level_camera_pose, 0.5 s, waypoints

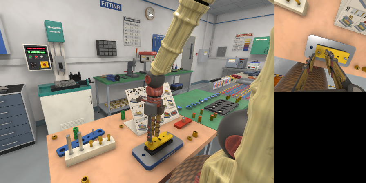R 76 377 511, 1 100 1, 57 -1 82, 37. Base. Camera 496, 0 29 96, 100 -1 0
R519594378501600501557499582037 B500500500

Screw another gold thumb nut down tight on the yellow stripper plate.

R539589388500600501488499599044
